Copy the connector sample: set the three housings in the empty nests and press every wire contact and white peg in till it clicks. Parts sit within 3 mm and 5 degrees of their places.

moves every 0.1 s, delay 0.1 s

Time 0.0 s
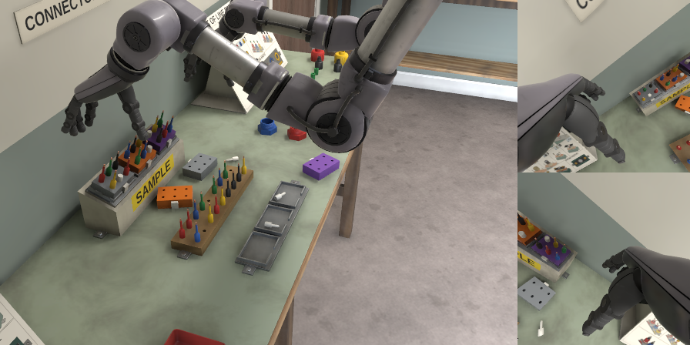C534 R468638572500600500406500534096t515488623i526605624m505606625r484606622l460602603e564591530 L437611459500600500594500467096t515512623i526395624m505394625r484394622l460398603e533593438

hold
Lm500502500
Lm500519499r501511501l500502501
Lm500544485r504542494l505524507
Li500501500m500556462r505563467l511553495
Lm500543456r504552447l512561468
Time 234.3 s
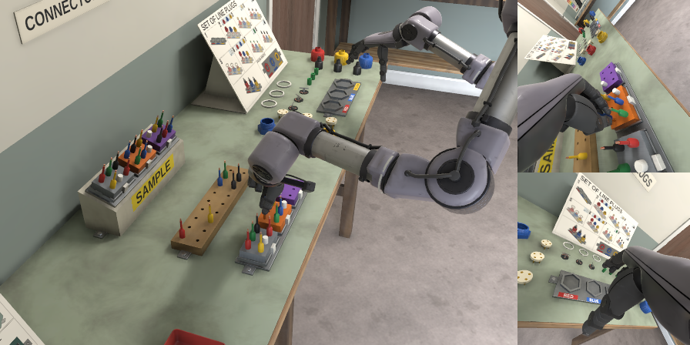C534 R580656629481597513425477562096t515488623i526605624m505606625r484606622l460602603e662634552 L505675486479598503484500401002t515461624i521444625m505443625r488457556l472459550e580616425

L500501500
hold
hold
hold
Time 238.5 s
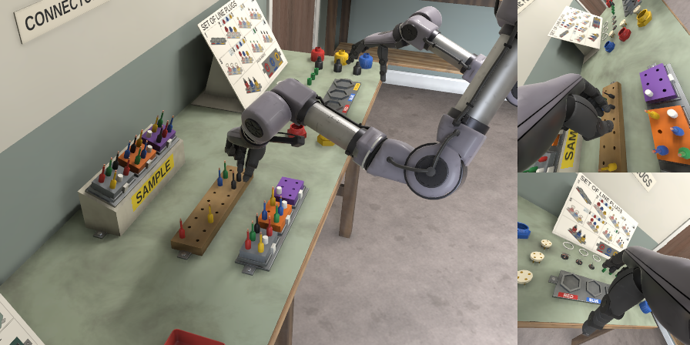C534 R580656629481597513425477563096t515488623i526605624m505606625r484606622l460602603e662634552 L492663506478597497517500401015t515468624i522438625m505437626r489459564l473462558e577623444

L492503554500486499500
L497509542500490500500
L499517524
L500523509
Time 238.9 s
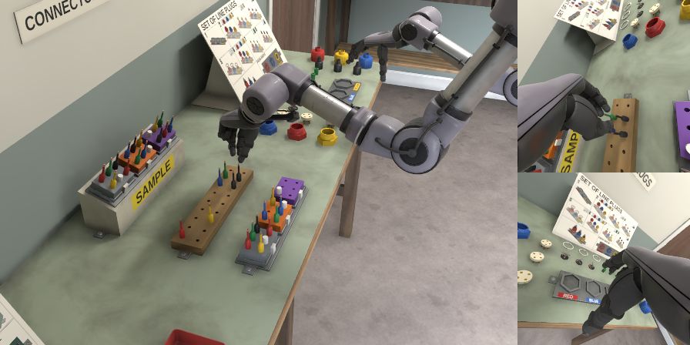C534 R580655629481597513425477562096t515488623i526605624m505606625r484606622l460602603e662633552 L489666525480598493535501406016t515468624i522438625m505437626r489460566l473463559e577627472

L500526500
L500525500500500500500
L501524501
L500521501
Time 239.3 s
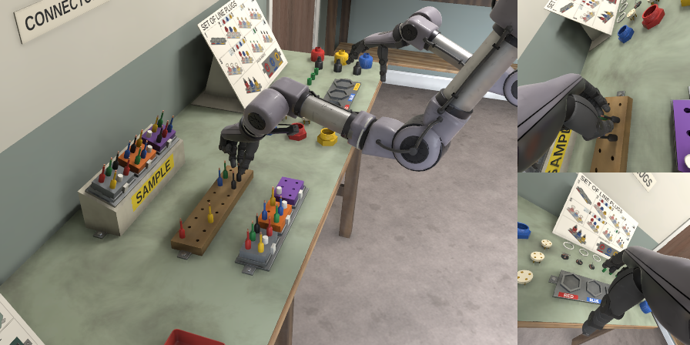C534 R580656629481597513425477562096t515488623i526605624m505606625r484606622l460602603e662634552 L489677526480598493535500406016t515468624i522438625m505437626r489460566l473463559e579627476

L500513500
hold
L500500500
hold
Lt500499500i500501500m500502500
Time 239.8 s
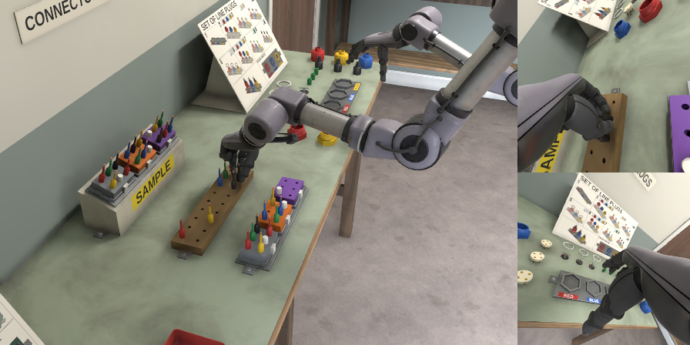C534 R580656629481597513425477562096t515488623i526605624m505606625r484606622l460602603e662634552 L489680526480598493535500406016t515468624i522438625m505437626r489460566l473463559e579627476

Lt500496500i500505500m500506500
hold
Lt500496500i500505500m500506499
Lt500496500i500505500m500506499
Lt500501500i500505500m500501500
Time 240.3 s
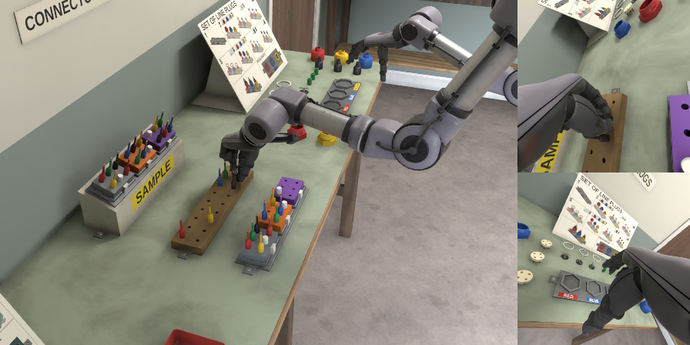C534 R580656629481597513425477562096t515488623i526605624m505606625r484606622l460602603e662634552 L489680526480598493535500406008t515465624i521442625m505443626r489460566l473463559e579627476

Lt500499500i500503500m500501500
Lt501486495i500506497m500506496r500500499l500500499
Lt503473489i499511495m500512493r500500497l500500497
Lt503473489i499511495
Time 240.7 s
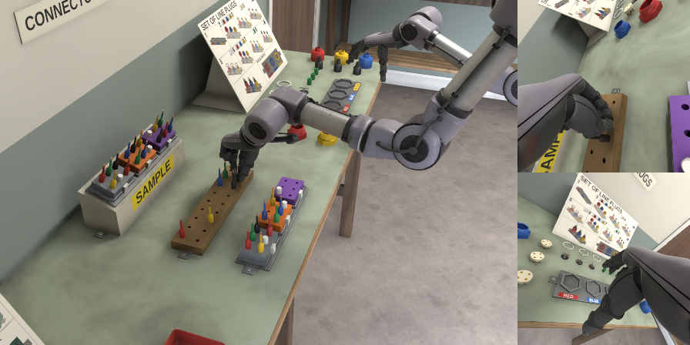C534 R580656629481597513425477562096t515488623i526605624m505606625r484606622l460602603e662634552 L489680526480598493535500406006t515465625i521445626m505444626r489460566l473463559e579627476

L500499500i499511495m500512494r500500497
L500491500t503476490i499512495r500500497l500500498
L500484499500499500500l500500498
L502480494498494498500m500513494r500500497l500500498
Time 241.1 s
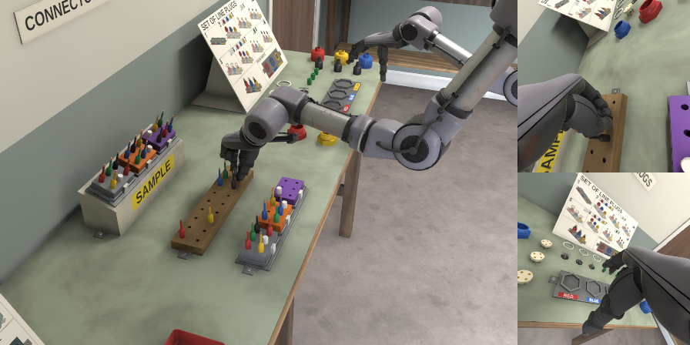C534 R580656629481597513425477562096t515488623i526605624m505606625r484606622l460602603e662634552 L489679526480598493535500406003t515463624i521445625m505445625r489460562l473463556e579628476

L506482489497488496500r500499497l500500498
L510486483495481495500
L513490477495475494500m500513493r500499498l500499498
L513492475495472495500t503473488i499513494m500514492r500499498l500499498
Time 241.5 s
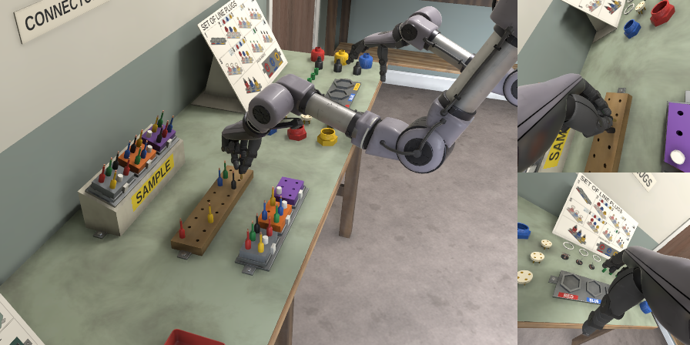C534 R580656629481597513425477562096t515488623i526605624m505606625r484606622l460602603e662634552 L491672522486598487549495413003t515463624i521445625m505445625r488459558l473463554e581629475

L512493474495471497500t503470485i499515493m500516491
L512492475496471499500t504467483i499517492m500517490r500499499l500499499
L512492476497471500500r500499499l500499499
L511491476498471502500m500518490
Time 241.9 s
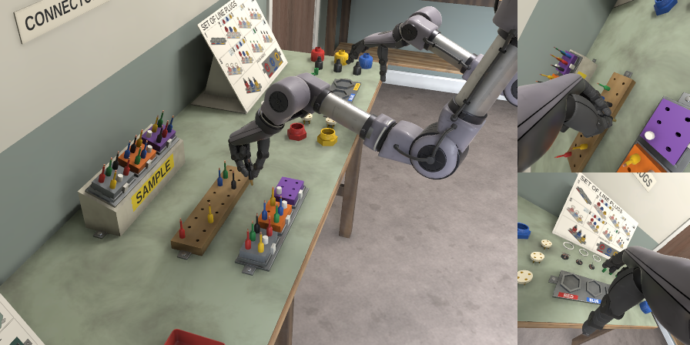C534 R580656629481597513425477562096t515488623i526605624m505606625r484606622l460602603e662634552 L497668511498598478579488440002t515462624i521446625m505445625r488458556l473461552e588631473

L511491477499471503500l500499499
L512492477499471505500
L511494477500472506500
L511499478500473507500
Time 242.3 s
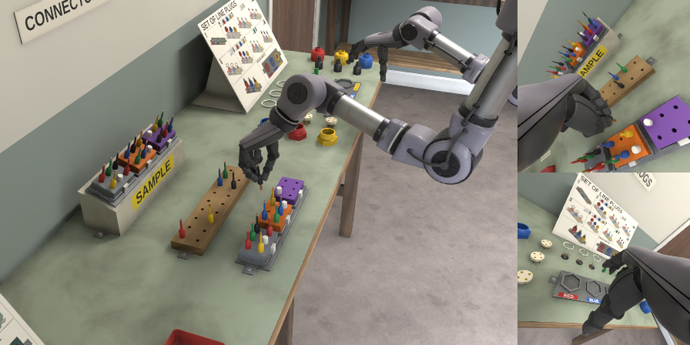C534 R580656629481597513425477562096t515488623i526605624m505606625r484606622l460602603e662634552 L502665501504597477597491477002t515462624i521446625m505445625r488457556l472460551e595633472

L509505481500477507500
L507513489500485505500
L504519495t503471486i499515494m500516491
L501516499t502478490i499511495m500513493
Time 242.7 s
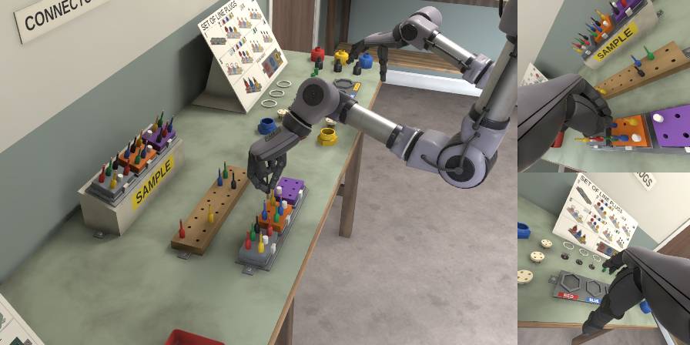C534 R580656629481597513425477562096t515488623i526605624m505606625r484606622l460602603e662634552 L506666494502598479600500509002t515462624i521446625m505445625r488457556l472460551e601634471

L499509500500500500500
hold
Lt502477490
hold
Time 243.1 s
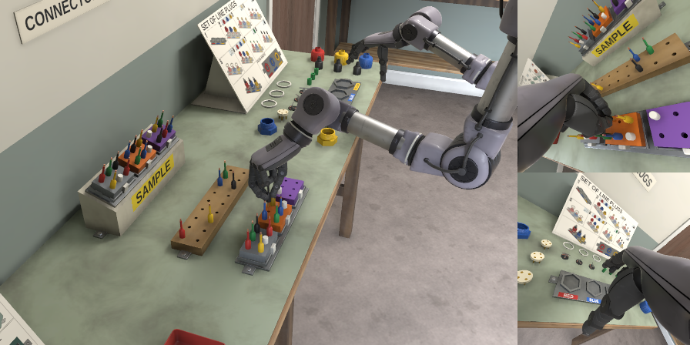C534 R580656629481597513425477562096t515488623i526605624m505606625r484606622l460602603e662634552 L506671494502598479599500510002t515463624i521446625m505445625r488457556l472460551e602634471

hold
L500505500
L500509500
L500510500
L500507500
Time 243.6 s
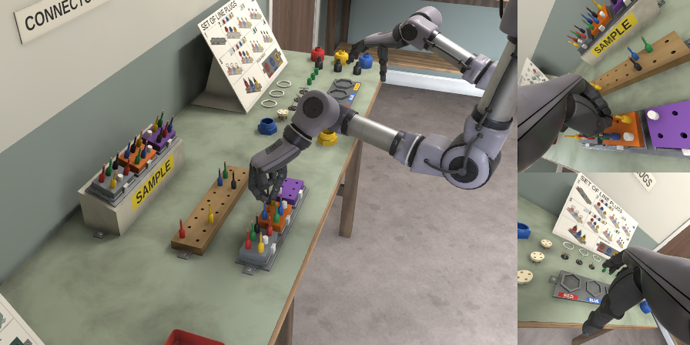C534 R580656629481597513425477562096t515488623i526605624m505606625r484606622l460602603e662634552 L506673494502598479600500510002t515462624i521445625m505445625r488457556l472460551e602634471

L500506500
L500505500
hold
L500501500
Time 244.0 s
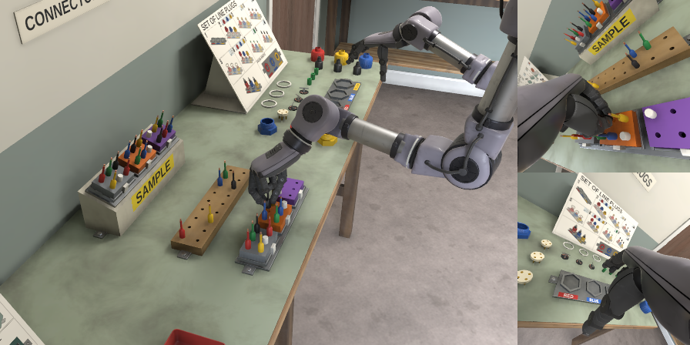C534 R580656629481597513425477562096t515488623i526605624m505606625r484606622l460602603e662634552 L506676494502598479600500510002t515462624i521445625m505445625r488457556l472460551e602634471

hold
hold
L501505500
L501509500
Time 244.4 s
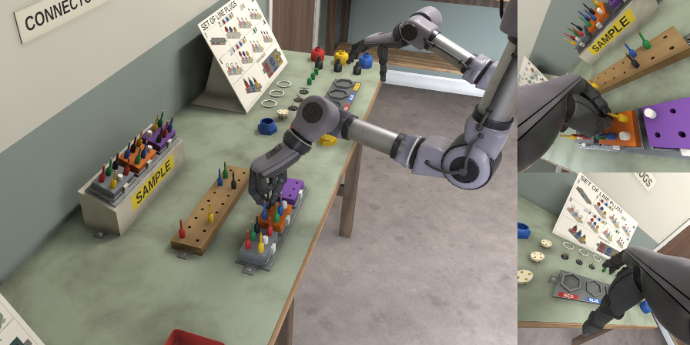C534 R580656629481597513425477562096t515488623i526605624m505606625r484606622l460602603e662634552 L506676494502598479600500510002t515462624i521446625m505445625r488457556l472460551e603634471

L503512499
L504513499
L506515499t502475489m500514492
L508519499t503472487i499513495m500515492
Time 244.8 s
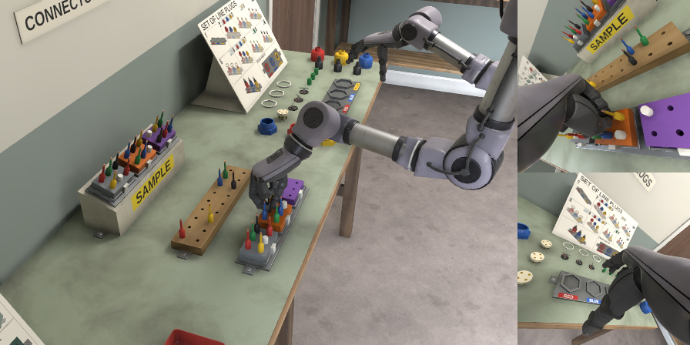C534 R580655629481597513425477562096t515488623i526605624m505606625r484606622l460602603e662633552 L506679494501598479600501510002t515463624i521446624m505445625r488457556l472460551e604635470

L509518499t504468484i499515493
Lt505467483i499516493m500516492
hold
hold
L503508499
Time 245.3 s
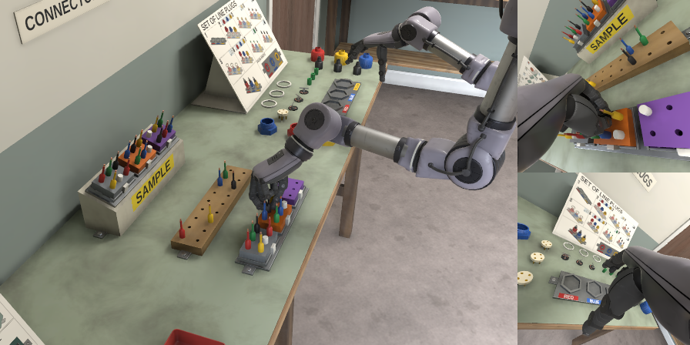C534 R579656629481597513425477562096t515488623i526605624m505606625r484606622l460602603e662633552 L506679494500598479599503510001t515462623i521447624m505445624r488457556l472460551e605635471

L499500500
L499497500
L499496500
L499496500t504470486i499514494m500516492
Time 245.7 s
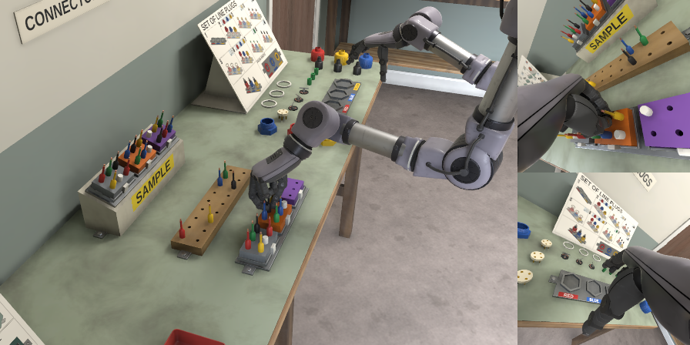C534 R580656629481597513425477562096t515488623i526605624m505606625r484606622l460602603e662634552 L506679494502598479600500510002t515462623i521446625m505444625r488457556l472460551e603635471

Lt503477491i499511496m500513494
Li499511495
hold
Lt502477490
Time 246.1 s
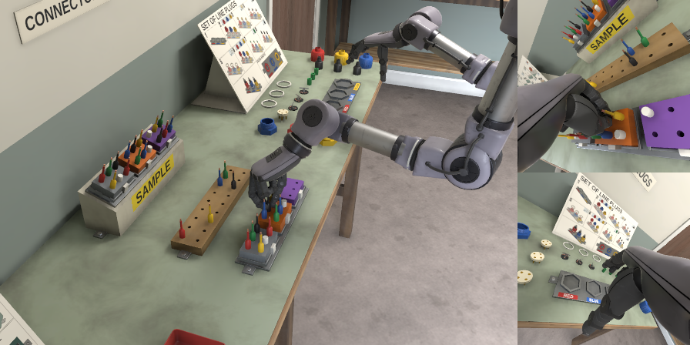C534 R580655629481597513425477562096t515488623i526605624m505606625r484606622l460602603e662634552 L506678494502598479600500510002t515462624i521446625m505444625r488457556l472460551e603635471

Lt502482493i499508497m500510496
L500502500t500494498i500503499m500503499
L500503500t500501500i500499500m500499500
L500503500
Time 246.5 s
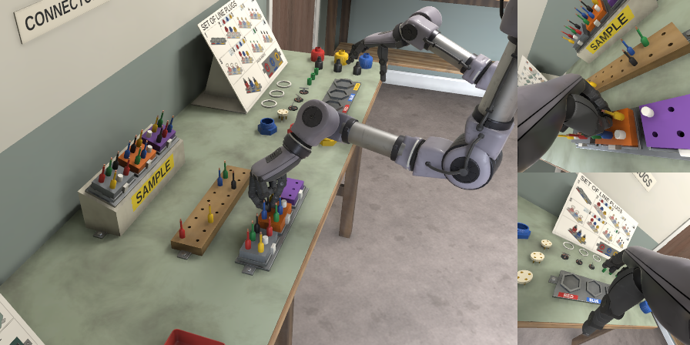C534 R580655629481597513425477562096t515488623i526605624m505606625r484606622l460602603e662634552 L506678494502598479600500510004t515463624i521446625m505444626r488457556l472460551e603635471

Li500499500
Lt500500499i500499500m500499500
Lt500502500i500497500m500497500
Lt500505500i501493500m500494499r500501503l500501502
Lt500505500i501493500m500494499r500501505l501502505
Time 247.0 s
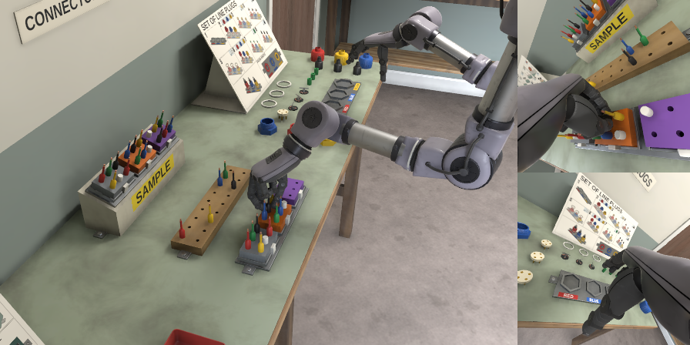C534 R580656629481597513425477562096t515488623i526605624m505606625r484606622l460602603e662634552 L506679494502598479600500510009t515466624i521443625m505441626r488457556l472460551e603634471

L500498500t500503500i500496500m500497500r500501505l501502507
L500490500t500500501r500501506
L500480500t500499500r500501505l500500504
L499470500500501499500t500499500m500501500r500501504l500500502
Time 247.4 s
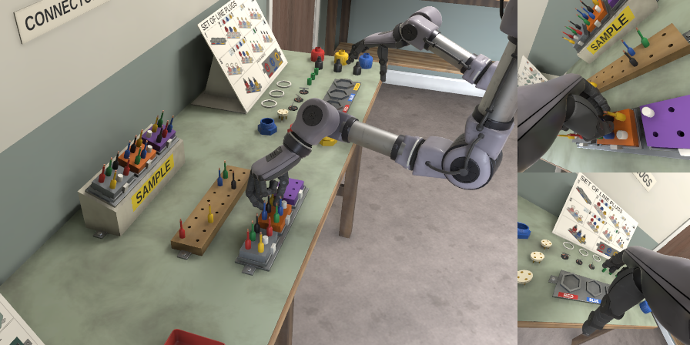C534 R580656629481597513425477562096t515488623i526605624m505606625r484606622l460602603e662634552 L506676494502598479600500510017t515470625i522438625m505437625r489459562l473462558e603635471

L498468501500503498500
L495477506499511495500r500500501l500500501
L492489510498519492500r500500501
L490498513498525490500
